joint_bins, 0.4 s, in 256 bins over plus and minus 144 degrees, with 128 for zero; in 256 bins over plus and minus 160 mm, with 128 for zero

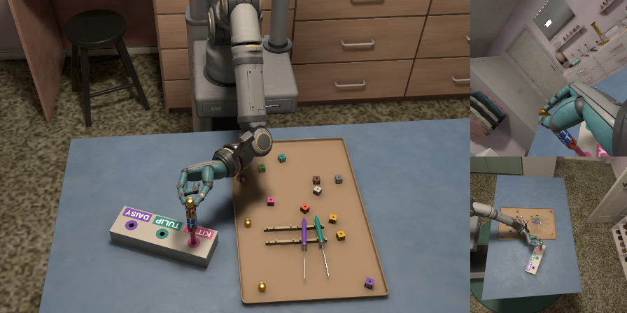R joints -4 41 -1 97 62 -64 53, 652 -116 1016, 98 -21 -4, -21 -98 1, 3, tips 11 29 104, 13 52 105, 6 37 53. Torso joints 515. Base. Camera 1356 -87 1852, -70 6 -71, 8 100 0

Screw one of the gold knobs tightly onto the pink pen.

127 131 128 122 134 124 124 1 128 127 128 128 129 128 128 128 128 128 128 128 128
